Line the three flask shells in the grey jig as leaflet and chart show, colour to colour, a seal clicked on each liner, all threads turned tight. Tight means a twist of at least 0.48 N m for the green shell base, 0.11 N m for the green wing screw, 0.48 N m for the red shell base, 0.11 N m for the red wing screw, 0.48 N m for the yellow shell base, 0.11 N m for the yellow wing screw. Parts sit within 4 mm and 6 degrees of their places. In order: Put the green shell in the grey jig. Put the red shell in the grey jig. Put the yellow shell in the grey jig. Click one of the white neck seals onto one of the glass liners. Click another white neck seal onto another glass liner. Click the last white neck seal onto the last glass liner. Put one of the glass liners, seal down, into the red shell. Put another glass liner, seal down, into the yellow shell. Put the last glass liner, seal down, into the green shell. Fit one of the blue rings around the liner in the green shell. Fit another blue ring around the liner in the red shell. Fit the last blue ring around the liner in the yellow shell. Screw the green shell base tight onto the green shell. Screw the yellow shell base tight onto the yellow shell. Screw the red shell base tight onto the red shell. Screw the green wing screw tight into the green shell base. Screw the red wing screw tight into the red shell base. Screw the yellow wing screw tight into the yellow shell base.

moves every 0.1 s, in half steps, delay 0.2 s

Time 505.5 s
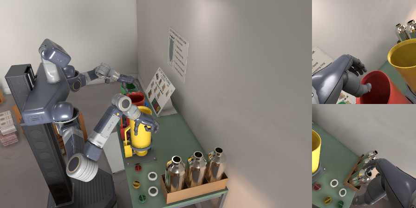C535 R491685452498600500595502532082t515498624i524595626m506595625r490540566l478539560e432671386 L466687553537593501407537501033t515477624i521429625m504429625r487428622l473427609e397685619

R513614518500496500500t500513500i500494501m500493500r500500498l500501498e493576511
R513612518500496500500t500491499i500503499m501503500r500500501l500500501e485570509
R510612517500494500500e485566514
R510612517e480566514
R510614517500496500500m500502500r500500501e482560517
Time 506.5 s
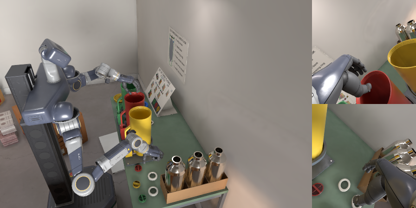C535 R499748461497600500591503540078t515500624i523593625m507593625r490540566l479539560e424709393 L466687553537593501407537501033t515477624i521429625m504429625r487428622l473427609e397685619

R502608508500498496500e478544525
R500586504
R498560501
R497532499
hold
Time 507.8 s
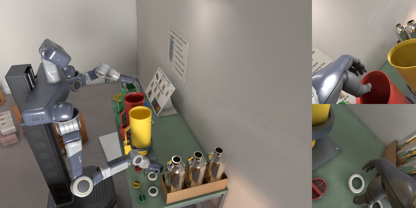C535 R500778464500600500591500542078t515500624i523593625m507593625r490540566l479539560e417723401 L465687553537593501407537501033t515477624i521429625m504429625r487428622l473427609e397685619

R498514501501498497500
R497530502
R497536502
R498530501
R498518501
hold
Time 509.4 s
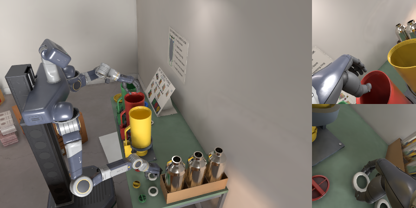C535 R500786464501600500590499543052t515514624i523580625m506581625r490540565l479539559e416726403 L465687553537593501407537501033t515477624i521429625m504429625r487428622l473427609e397685619

Rt504543485i498474494m500476493r500500497
Rt504539488i498476495m500478494l500500498
Rt503533491i498480497m500482496r500500497l500500498
Rt502527494i498484498m500486497l500500498
R499494498t501519497i499488499m500490499r500501497l500501498
R499470498t500512498i499492499m501493499r500501497l500501498
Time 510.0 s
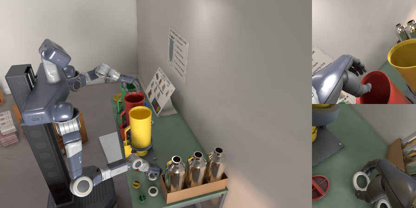C535 R500786464501600500590499543050t515515624i524579625m506580625r490540560l479539555e416726403 L465687553537593501407537501033t515477624i521429625m504429625r487428622l473427609e397685619

R502440499t500509499i499493499m501495499l500501498
R505410497r499501498e523466477
R506390494500502500500t501517498i499491499m500492498r499502499l500501499e528456472
R507382489502502499500t502529494i498486498m500487497r499501500l500501500e526454473
R510382485502502496500t504541488i498480496m499481495e524454474
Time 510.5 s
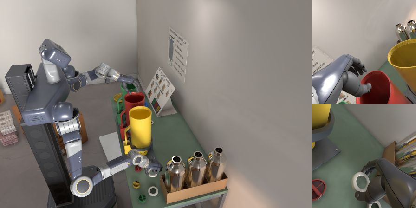C535 R500774464501600500591499543052t515512624i524579625m506580625r490541557l478541551e418722400 L465687553537593501407537501033t515477624i521429625m504429625r487428622l473427609e397685619

R515382482503504493500i498479496r500501500e523452477
R517384478503504493500t504539489e524450478
R520386474503504493500t503535490i498480496m500483495e524450481
R525388471505506492500t503530493i498483497m501486496e523450484
R531390465504506491500t502524496i498486498m501489498r500500499l500500499e520452486
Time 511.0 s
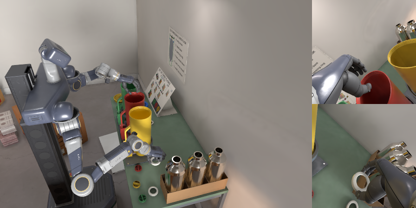C535 R504742459505600502592494540049t515514624i524579625m505579625r490543556l478542551e424709393 L466687553537593501407537501033t515477624i521429625m504429625r487428622l473427609e397685619

R536394460503506489500t502519497i498489498m501491498e519452489
R545402455504508488500t501516498i498490499m500493499e517454490
R552414450504508488500t501515498i499492499m500494499e518460494
R559426444504508488500t502518498i499491499m500493499e519468500
R563438442504510488500t502526495i499486498m500488497r500500501l501500501e518474503
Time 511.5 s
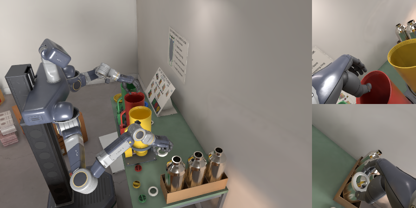C535 R514713449515599505593485534051t515513624i524579625m506579625r490543556l478542551e429696388 L465687553537593501407537501033t515477624i521429625m504429625r487428622l473427609e397685619

R554454449503508489500t503533492i498482497m500485496e514482503
R539470463501506490500t503534492m500484496e512490504
R521484481501504495500m500485496r500501499e505496501
R506494494t503532493
Rt503530493i498484497m500487496l500500499
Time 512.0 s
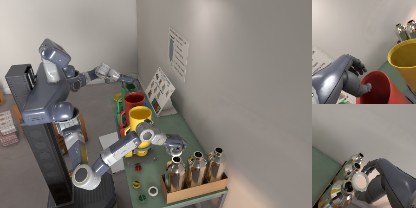C535 R530698436524597507593475526050t515514624i524579625m506579625r490543557l478542551e432689389 L466687553537593501407537501033t515477624i521429625m504429625r487428622l473427609e397685619

R496500500499500498500t502527494i498485497m500488497
Rt502525496i498487498m500490498
Rt502523496
R498498501i498488498m501491498
Rt502522496
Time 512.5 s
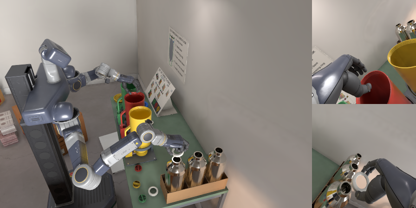C535 R531698435526596507593474526050t515513624i524578625m506579625r490543556l478542551e432689389 L466687553537593501407537501033t515477624i521429625m504429625r487428622l473427609e397685619

R497498502t502523496
R497498502t502527495i499486498m500489498
Rt502529494i498484498m500487497
Rt502530494
Rt502529494i498484497
hold
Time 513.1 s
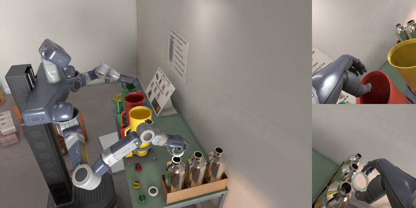C535 R530698435526596507593474526050t516514624i524579625m506579625r490543555l478542550e432689389 L466687553537593501407537501033t515477624i521429625m504429625r487428622l473427609e397685619

R496508505t501527494i498485497m500488497
R493526509
R492540510
R490548511
R490546511
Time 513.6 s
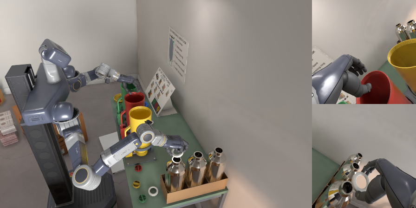C535 R530700436526596507593474526050t515514624i523579625m506579625r490543555l478542550e432691389 L466687553537593501407537501033t515477624i521429625m504429625r487428622l473427609e397685619

R492538510t502526495e489520502
R494528506
R498522504i499486498
R502514503m501489497
R507506503t502525496
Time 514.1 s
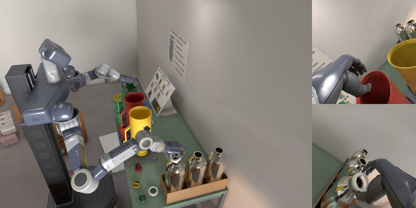C535 R528712438526596507593474526050t515514624i523579625m506579625r490543555l478542550e429698389 L466687553537593501407537501033t515477624i521429625m504429625r487428622l473427609e397685619

R508502505
R509500504
R508500502499500505500
R507502503496500516500t503526495m500489498
R505504501494500525500
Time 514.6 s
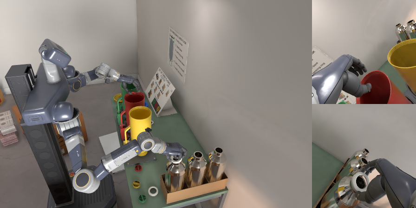C535 R531714439525596507593474526050t515513625i524578625m507579625r490543555l478542550e430699391 L466687553537593501407537501033t515477624i521429625m504429625r487428622l473427609e397685619

R504506502491500528500
R501504502492500526500t502528494
R497502502496500516500
R496502500498500508500
R495502499t503526495
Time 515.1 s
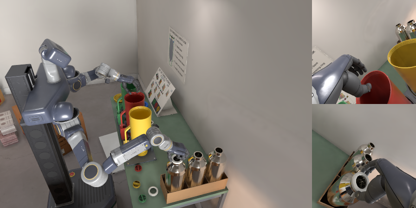C535 R532716439504600501596496527050t515513624i524579625m507579626r490543555l478542550e440691394 L466687553537593501407537501033t515477624i521429625m504429625r487428622l473427609e397685619

hold
R496500500
Rt502524496
hold
hold
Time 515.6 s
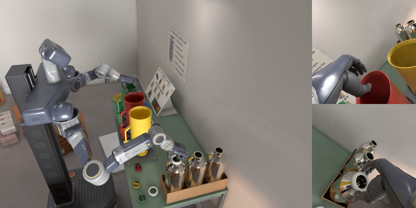C535 R531717439501600500596499527050t516514624i524579625m507579626r490543555l478542550e441690395 L465687553537593501407537501033t515477624i521429625m504429625r487428622l473427609e397685619

R498510501t503536491i497481496m500484496r500499501l500500501e499496498
R498520501t504546484i497475494m499479493e497504499
R497528499t505547484m499478493
R497534499
R499534498t504546484r499501499
hold
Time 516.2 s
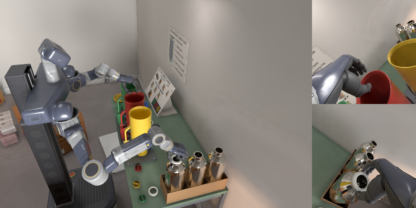C535 R531717439502600501596498527049t515514624i524579625m506578625r490543556l478542551e440690394 L465687553537593501407537501033t515477624i521429625m504429625r487428622l473427609e397685619

R496532498t504544485i498476495l501500499
Rt505543486i498477495m500480494
R495528496t503532492i498483497m500485496
R495516496t501511499i499494500m500495500l500500501
R496502498t500499500i499500500m500500501
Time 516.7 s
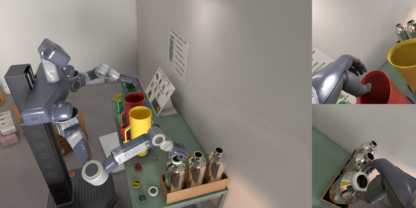C535 R531718439503600501596497527049t514515624i524579625m506578625r489543556l478542551e440690394 L465687554537593501407537501033t515477624i521429625m504429625r487428622l473427609e397685619

R497496499t500501500
R497490499m500499500
R496484500t501508500i500498500r501497510l501497508
R496482500m501498499r501497508l501498507
R496486500l501499504
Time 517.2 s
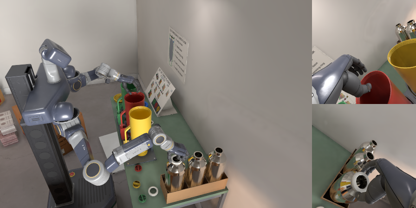C535 R531717439500600500596500527053t514512624i524580625m506580626r489543556l478542552e441690394 L466687553537593501407537501033t515477624i521429625m504429625r487428622l473427609e397685619

R498492501t501505500
L498500501
Rt500503500r500500499
hold
hold
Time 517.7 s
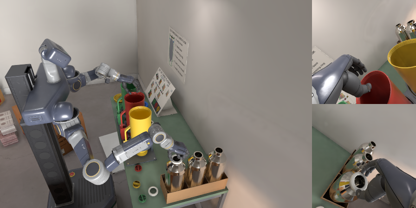C535 R531715439501600500596499527046t515517625i524579625m507578625r490540564l479540557e441688394 L466687553537593501407537501033t515477624i521429625m504429625r487428622l473427609e397685619

hold
R497502499
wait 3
R498470501499502498500t500501500i500499500m500500501
R495440499499504498500t500498500i499500500m500501501r500500501l500500501e508464498
R486444488499510498500t500487500i500510500m500510500r500500502l500500502e496464489
R471472471500522500500t500482500i500515500m500515500
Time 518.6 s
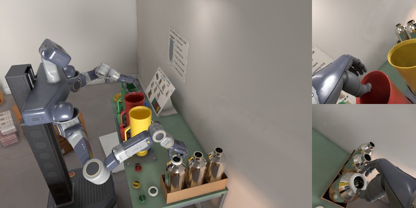C535 R531711439501600500597499526044t515519625i524578625m507578625r490540563l479540557e441687394 L466687553537593501407537501033t515477624i521429625m504429625r487428622l473427609e397685619

R451510450500536500500r500500502
R438544439500546500500l500500501
R433574447500550500500
R433592466499550503500e446550483
R437602489500546504500e457552495
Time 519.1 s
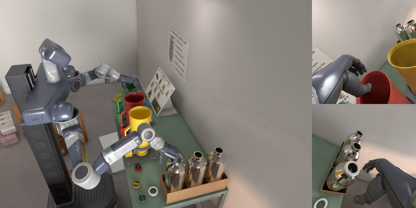C535 R520712427502600500600498496077t515501625i524593625m507593626r490540566l478540559e432686388 L465687553537593501407537501033t515477624i521429625m504429625r487428622l473427609e397685619

R443608506502544503500e470560508
R451612522501540502500e482566520
R458614532501536502500e491566528
R466614537501532502500e500562535
R474614539500528500500e504562542
